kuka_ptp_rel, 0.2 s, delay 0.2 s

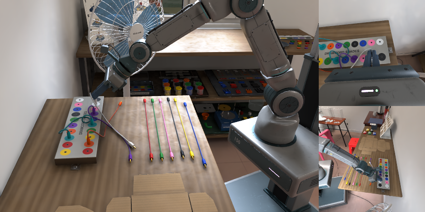R joints 27 25 4 99 9 10 -13, 671 -263 62, 67 -25 -70, -34 -94 0, 2. Torso joints 305. Camera 869 646 545, -38 -78 -50, -90 43 2

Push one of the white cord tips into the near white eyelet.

GRIP(0.4)
